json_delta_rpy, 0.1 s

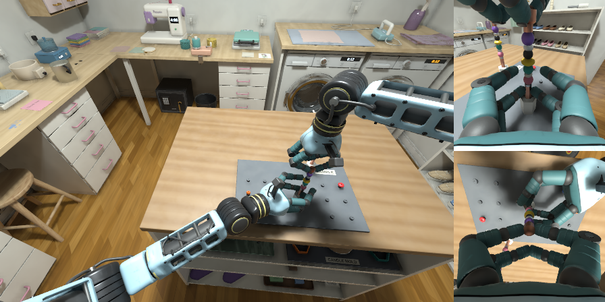R 487 -179 150, 0 0 -100, -10 99 0, 9, tips 19 -13 108, 19 13 108, -19 5 107, -19 -4 107. L 466 -180 82, 50 -86 -11, -87 -50 0, 32, tips 19 24 131, 19 -24 131, -19 -13 129, -19 9 128. Base. Camera 135 6 561, 69 6 -72, 9 -100 0

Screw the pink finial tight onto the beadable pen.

{"right": {"position": {"x": 0.6, "y": -2.3, "z": -0.9}, "rotation": {"roll": 0.0, "pitch": -0.2, "yaw": -5.5}, "grip": 0.00}}
